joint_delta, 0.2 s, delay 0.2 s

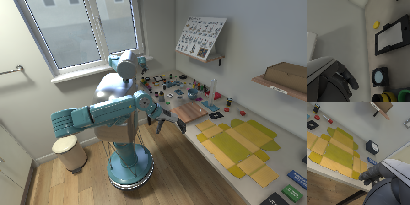R joints 59 132 -19 131 119 -56 23, 381 -384 1043, 0 0 -100, 100 0 0, 96, tips 15 -12 123, 21 106 124, 4 106 125. L joints 83 132 -79 120 55 -75 54, 202 691 889, -38 20 -90, -46 -89 0, 15, tips 17 -26 106, 17 -69 108, 7 -43 74. Torso joints 155. Base. Camera 336 -863 1541, -3 82 -57, 100 -2 -9

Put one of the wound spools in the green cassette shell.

R501500498499500500499500t500500500 L500500501501500499501501t500501500i500500500m500500500 B534489427
